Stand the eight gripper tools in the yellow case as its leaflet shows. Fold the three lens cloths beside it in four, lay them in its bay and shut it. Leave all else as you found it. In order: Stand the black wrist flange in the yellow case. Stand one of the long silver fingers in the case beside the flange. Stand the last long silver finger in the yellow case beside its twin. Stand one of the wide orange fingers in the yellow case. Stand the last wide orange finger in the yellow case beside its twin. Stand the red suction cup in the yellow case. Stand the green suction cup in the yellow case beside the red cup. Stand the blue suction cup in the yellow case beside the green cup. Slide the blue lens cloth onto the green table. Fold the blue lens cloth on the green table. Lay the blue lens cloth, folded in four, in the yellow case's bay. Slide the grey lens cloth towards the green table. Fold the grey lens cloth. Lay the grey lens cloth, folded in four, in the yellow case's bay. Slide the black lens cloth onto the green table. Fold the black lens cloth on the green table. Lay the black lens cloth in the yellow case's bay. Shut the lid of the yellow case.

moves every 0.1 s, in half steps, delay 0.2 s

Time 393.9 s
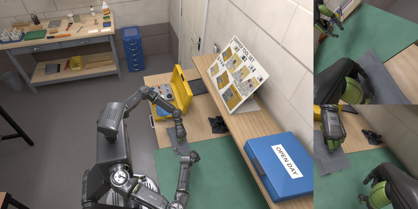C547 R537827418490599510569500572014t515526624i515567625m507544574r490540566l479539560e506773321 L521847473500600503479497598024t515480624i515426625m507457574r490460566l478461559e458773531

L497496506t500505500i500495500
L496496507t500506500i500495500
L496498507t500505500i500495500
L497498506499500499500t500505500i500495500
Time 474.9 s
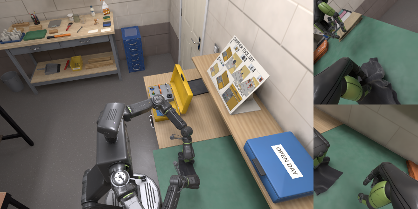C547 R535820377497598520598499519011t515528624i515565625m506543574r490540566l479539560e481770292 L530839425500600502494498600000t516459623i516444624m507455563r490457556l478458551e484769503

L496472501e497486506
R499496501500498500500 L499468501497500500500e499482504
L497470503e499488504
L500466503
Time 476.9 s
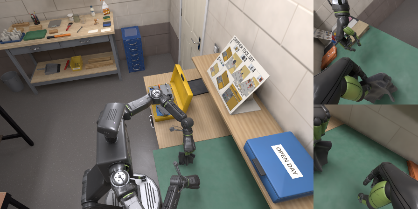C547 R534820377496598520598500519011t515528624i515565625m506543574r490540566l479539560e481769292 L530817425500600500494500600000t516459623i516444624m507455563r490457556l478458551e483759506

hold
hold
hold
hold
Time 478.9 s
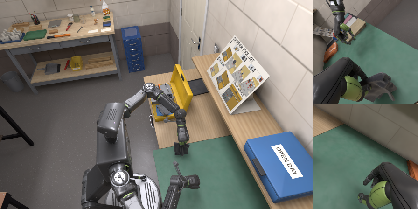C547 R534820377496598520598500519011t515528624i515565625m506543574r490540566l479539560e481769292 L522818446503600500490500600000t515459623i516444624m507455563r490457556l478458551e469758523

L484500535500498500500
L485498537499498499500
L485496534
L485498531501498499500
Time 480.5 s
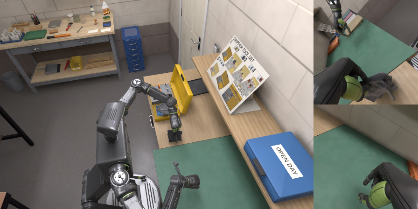C547 R534820377496598520598500519011t515528624i515565625m506543574r490540566l479539560e481769292 L512819475507600500485501599000t515459623i516444624m507455563r490457556l478458551e445761538

L490512530501500499500
L493514530503500497500
L493516530503498497500
L491518528501498499500
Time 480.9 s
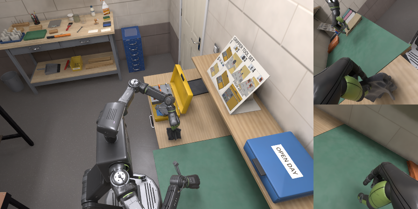C547 R534820377496598520598500519011t515528624i515565625m506543574r490540566l479539560e481769292 L511822482510600502485500599000t515459623i516444624m507455563r490457556l478458551e440763540

L491518528501500499500
L491518528503500497500
L491518528
L493518527501500499500
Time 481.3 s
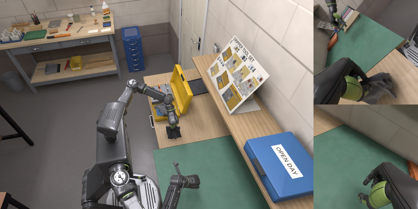C547 R534820377496598520598500519011t515528624i515565625m506543574r490540566l479539560e481769292 L509827489511599503484498599000t515459623i516444624m507455563r490457556l478458551e436764541

L493518527503498497500
L491518528
L491518528501500499500
L491516528503500497500
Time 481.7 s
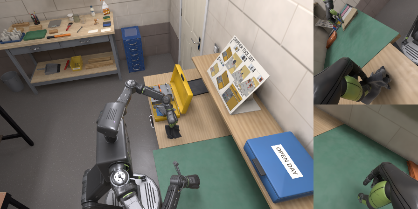C547 R534820377496598520598500519011t515528624i515565625m506543574r490540566l479539560e481769292 L508831495512599505483497599000t515459623i516444624m507455563r490457556l478458551e433766542

L491516528e491498503
L491514528
L491512528500500497500
L490512530503500497500
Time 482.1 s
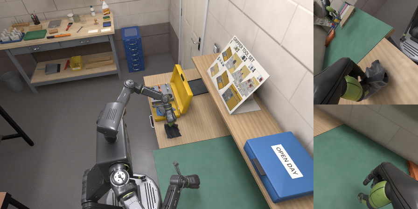C547 R534820377496598520598500519011t515528624i515565625m506543574r490540566l479539560e481769292 L506835501513599506483496598000t515459623i516444624m507455563r490457556l478458551e430766543

L491512531503500497500
L491512528
L491510525501500499500
L493508521
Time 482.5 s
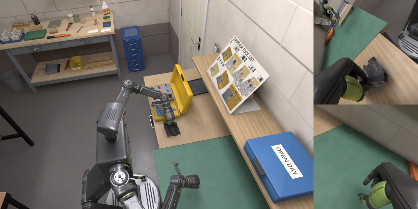C547 R534820377496598520598500519011t515528624i515565625m506543574r490540566l479539560e481769292 L505838508515599507483496598000t515459623i516444624m507455563r490457556l478458551e427767543

L496506516501500499500
L496504510
L497500506
hold
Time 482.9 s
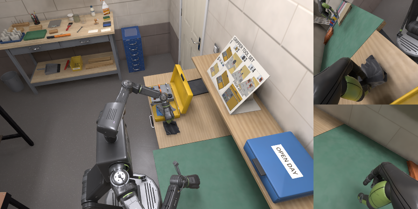C547 R534820377496598520598500519011t515528624i515565625m506543574r490540566l479539560e481769292 L504840512516598508483495598000t515459623i516444624m507455563r490457556l478458551e425768543

hold
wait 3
L499498496
hold
hold
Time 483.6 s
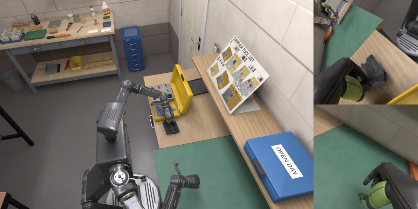C547 R534820377496598520598500519011t515528624i515565625m506543574r490540566l479539560e481769292 L504840512516598508483495598000t515459623i516444624m507455563r490457556l478458551e425768543

hold
L497494503
L497492506
L496488510
L494484514
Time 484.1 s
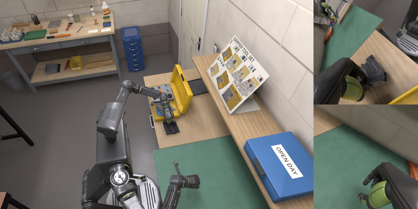C547 R534820377496598520598500519011t515528624i515565625m506543574r490540566l479539560e481769292 L504840512516598508483495598000t515459623i516444624m507455563r490457556l478458551e425767543

L493482518
L491480520
L491478520
L493478521
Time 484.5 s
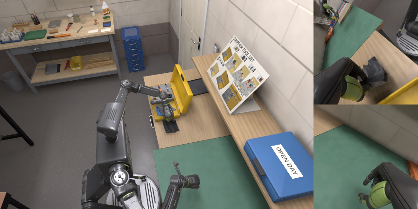C547 R534820377496598520598500519011t515528624i515565625m506543574r490540566l479539560e481769292 L503837516516598508483495598000t515459623i516444624m507455563r490457556l478458551e422767544

L493480521
L493482521
L493482524
L491484525
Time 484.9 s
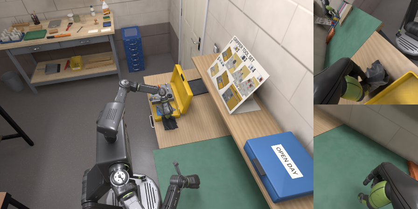C547 R534820377496598520598500519011t515528624i515565625m506543574r490540566l479539560e481769292 L501833521516598508483495598000t515459623i516444624m507455563r490457556l478458551e420766544

L491488528
L491490528
L493492527
L491494525
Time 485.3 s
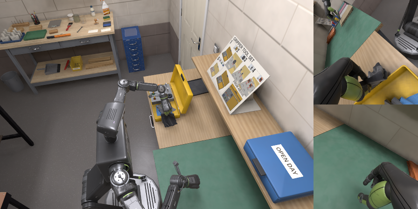C547 R534820377496598520598500520011t515528624i515565625m506543574r490540566l479539560e481769292 L500830527516598508483495598000t515459623i516444624m507455563r490457556l478458551e418766544

L491496528
L491498528
L493498530
L493498527
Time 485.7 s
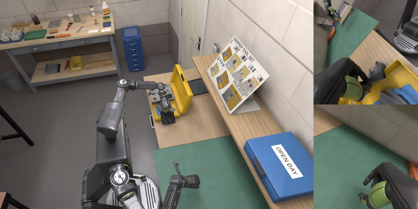C547 R534820377496598520598500519011t515528624i515565625m506543574r490540566l479539560e481769292 L498830533516598508483495598000t515459623i516444624m507455563r490457556l478458551e418766544

L493498527
L491498528
L491498528
L493498527
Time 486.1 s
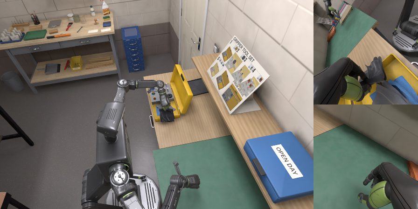C547 R534820377496598520598500519011t515528624i515565625m506543574r490540566l479539560e481769292 L497830539516598508483495598000t515459623i516444624m507455563r490457556l478458551e418766544

L493498527
L493500527
L493504527e507496502
L494506525e508496500
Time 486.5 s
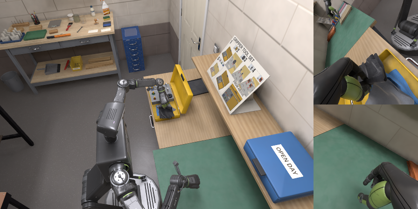C547 R534820377496598520598500519011t515528624i515565625m506543574r490540566l479539560e481769292 L496830546516598508483495598000t515459623i516444624m507455563r490457556l478458551e418766544

L494508525e508498500
L493512524
L494514523
L493516521
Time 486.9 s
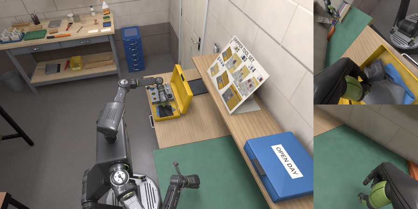C547 R534820377496598520598500519011t515528624i515565625m506543574r490540566l479539560e481769292 L495832552516598508483495598000t515459623i516444624m507455563r490457556l478458551e420766544

L494516520
L494516520
L494514517
L494510514
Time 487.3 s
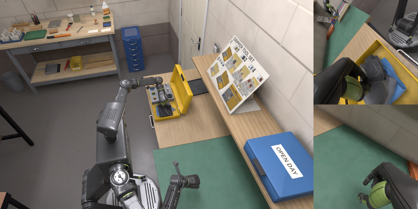C547 R534820377496598520598500520011t515528624i515565625m506543574r490540566l479539560e481769292 L493836557516598508483495598000t515459623i516444624m507455563r490457556l478458551e423767544

L497506511
L498504507
hold
hold
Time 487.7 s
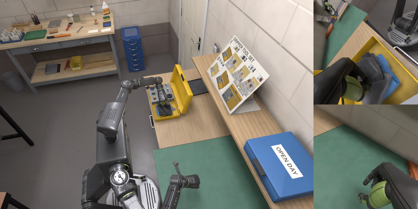C547 R534820377496598520598500519011t515528624i515565625m506543574r490540566l479539560e481769292 L493839560516598508483495598000t515459623i516444624m507455563r490457556l478458551e425768543

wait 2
L497498500
hold
L499498501
L497498503t501492497
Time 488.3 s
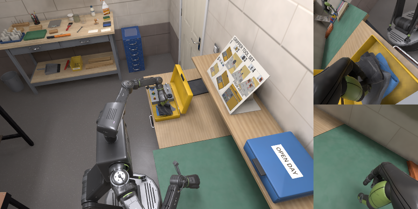C547 R534820377496598520598500519011t515528624i515565625m506543574r490540566l479539560e481769292 L493839561516598508483495598000t515459623i516444624m507455563r490457556l478458551e425768543

L497498503t501496499i501505499m500500502r500501502l501501502
L499498504t500506501i500497501m500501507r500501503l501501503
L499498504t500511502i499492502m499500507r500501506l501502507
L497498503t499512502i498490502m499500505r500501505l500501504
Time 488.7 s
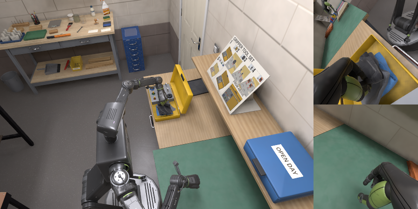C547 R534820377496598520598500519011t515528624i515565625m506543574r490540566l479539560e481769292 L492839562516598508483495598000t516460623i516444624m507455564r490458557l478459552e426769543

L499498501i499494501
Lt500503500m500500502r500500502l500500502
Lm500500502r500500502
Lm500500502r500500502
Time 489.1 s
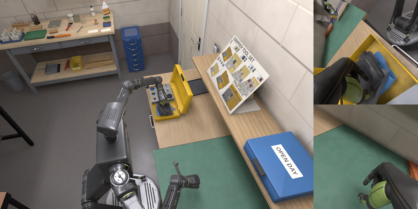C547 R534820377496598520598500519011t515528624i515565625m506543574r490540566l479539560e481769292 L492840563516598508483495598011t515471625i515435626m506456571r490459562l478460557e426769543

Lm500500502r500500502l500500501
Ll500501501
Lm500501501r500501501
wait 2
L497494500
L497490503t500501500i500499500
L497484506
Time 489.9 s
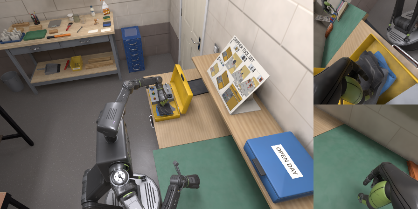C547 R534820377496598520598500519011t515528624i515565625m506543574r490540566l479539560e481769292 L492840563516598508483495598011t515471624i515435626m506457574r490460566l478461559e426769543

L497480506t500502500i500498500
L496476507
L494472508
L496470507
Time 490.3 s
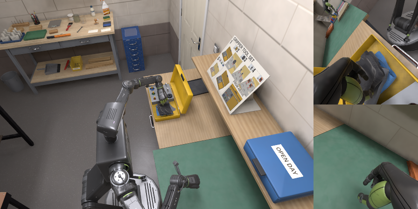C547 R534820377496598520598500519011t515528624i515565625m506543574r490540566l479539560e481769292 L492837564516598508483495598013t515473624i516433626m506457574r490460566l478461559e426768543

L496470504
L496470501
L494470500
L496470499
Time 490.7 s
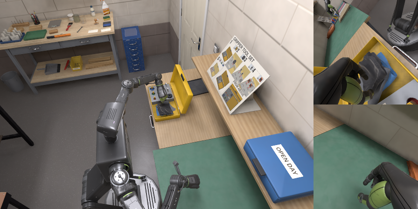C547 R534820377496598520598500519011t515528624i515565625m506543574r490540566l479539560e481769292 L491831566516598508483495598014t515474624i516433626m506457574r490460566l478461559e425767543

L496470499
L496472499
L496478499
L497482500
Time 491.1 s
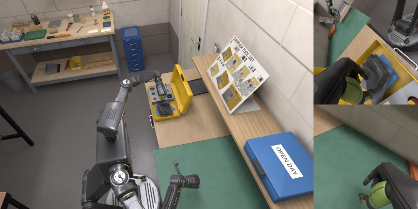C547 R534820377496598520598500519011t515528624i515565625m506543574r490540566l479539560e481769292 L491825566516598508483495598014t515474624i516433626m506457574r490460566l478461559e424765544

L497486500
hold
hold
hold
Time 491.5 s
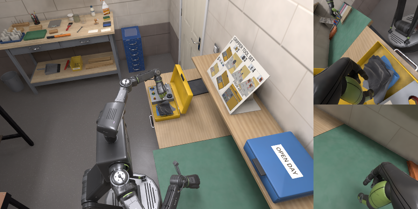C547 R534820377496598520598500519011t515528624i515565625m506543574r490540566l479539560e481769292 L490822566516598508483495598014t515474624i516433626m506457574r490460566l478461559e423765544

L499492496499496499500
L499488496500490497500
L499482496500484497500
L499476496499480496500t500501500
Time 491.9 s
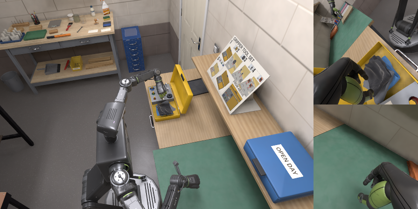C547 R534820377496598520598500520011t515528624i515565625m506543574r490540566l479539560e481769292 L490821566517598508479495598014t515474624i516433626m506457574r490460566l478461559e422765544

L499470493497474494500
L499468493497470494500i499499500
L499466493497468494500t500501500
L500466494497468494500i500499500
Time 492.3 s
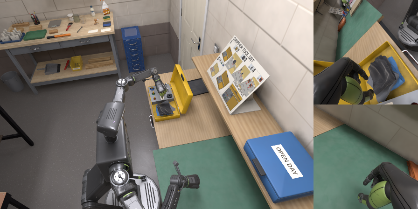C547 R534820377496598520598500519011t515528624i515565625m506543574r490540566l479539560e481769292 L490815566518598510461498592015t515474624i515433626m506457574r490460566l478461559e414764544

L500466494497468494500
L500466494497468494500t500501500i500499500
L501468496497468494500
L504468496499468493500t500501500i499498500
